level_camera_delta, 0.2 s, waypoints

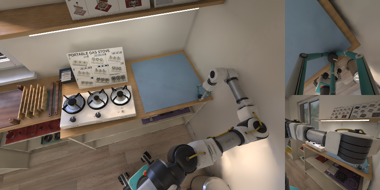R 468 947 520, 0 100 0, 57 0 -82, 28, tips 0 -20 198, 18 10 198, -18 11 198. Base. Head -39 60. Camera 1767, 0 87 49, 100 0 0

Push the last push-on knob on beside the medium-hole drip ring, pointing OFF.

R481463494500480500485t500518494i475488491m525485490 B500500500
